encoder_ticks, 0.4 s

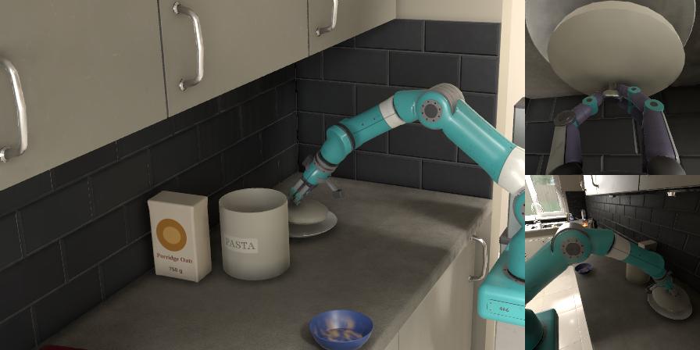R joints 97 46 75 -6 25 -96, -15 -614 85, -7 -61 -79, 99 -12 0, 14, tips 0 -18 122, 10 10 123, -10 11 123. Torso joints 587. Camera 1725 308 846, -81 -48 -33, -49 87 -4
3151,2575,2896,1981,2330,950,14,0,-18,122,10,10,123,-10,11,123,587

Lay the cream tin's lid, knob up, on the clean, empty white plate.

3141,2585,2883,1919,2345,995,0,0,-1,115,10,-3,117,-10,0,119,587
